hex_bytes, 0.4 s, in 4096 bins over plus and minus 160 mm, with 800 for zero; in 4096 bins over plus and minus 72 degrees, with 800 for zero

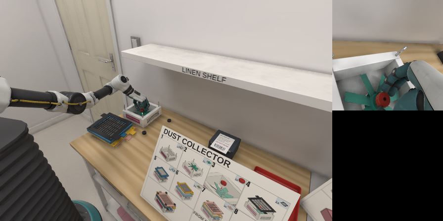R -166 582 904, 0 100 0, 100 0 5, 27, tips 15 27 124, 24 70 126, 6 69 125, -9 40 60, -21 40 54. Base. Camera 647, -1 55 83, 100 1 0

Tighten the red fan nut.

7F980D8118088044E9AFA7FF7F580C8008008008008148018007FF8138017ED821800800800
